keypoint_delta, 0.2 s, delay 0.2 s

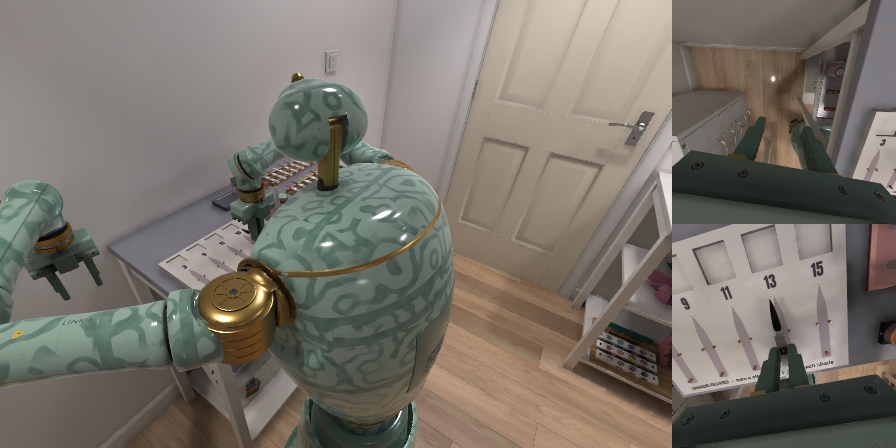R -197 569 721, 1 100 -1, 57 0 82, 12. L -528 544 495, 0 100 0, 71 0 70, 50. Base. Camera 625, 2 59 81, 100 -3 0

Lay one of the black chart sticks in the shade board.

R500515503506499510493499491 L500500499 B500500500
